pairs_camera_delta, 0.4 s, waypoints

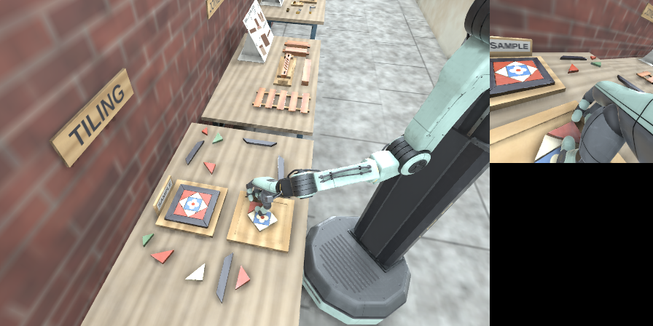R 33 157 1039, -31 75 59, -44 -66 61, 18, tips 23 30 129, 23 81 131, 8 54 77, -13 51 68. Base. Camera 894, 0 -68 -74

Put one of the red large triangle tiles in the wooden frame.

position x=+0 y=+1 z=-1 grip=-3 thumb thumb_x=+0 thumb_y=+1 thumb_z=-1 index index_x=+0 index_y=-2 index_z=-1 middle middle_x=+0 middle_y=+0 middle_z=+0 ring ring_x=+0 ring_y=-1 ring_z=+0 | base forward=+0 left=+0 turn_left=+0.0
